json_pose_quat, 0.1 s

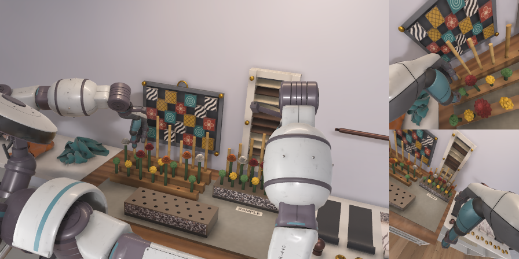R 488 -627 371, 0 0 -100, 100 0 0, 119, tips 21 -14 152, 30 130 154, 6 130 155. L 813 6 178, 0 0 -100, -100 -7 0, 38, tips 22 -28 153, 34 -86 154, 9 -86 154. Base. Camera -540 -725 860, 87 31 -38, 36 -93 5
{"right": {"position": [0.488, -0.627, 0.371], "rotation": [0.000, -0.707, -0.707, 0.000], "gripper": 0.119, "thumb": [0.021, -0.014, 0.152], "index": [0.030, 0.130, 0.154], "middle": [0.006, 0.130, 0.155]}, "left": {"position": [0.813, 0.006, 0.178], "rotation": [0.001, -0.733, 0.681, 0.002], "gripper": 0.038, "thumb": [0.022, -0.028, 0.153], "index": [0.034, -0.086, 0.154], "middle": [0.009, -0.086, 0.154]}, "base": [0.000, 0.000, 0.000]}

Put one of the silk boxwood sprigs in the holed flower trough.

{"right": {"position": [0.488, -0.627, 0.370]}, "left": {"position": [0.814, 0.007, 0.145], "rotation": [-0.002, -0.732, 0.681, -0.002], "thumb": [0.021, -0.029, 0.153], "index": [0.033, -0.087, 0.154], "middle": [0.010, -0.086, 0.154]}}
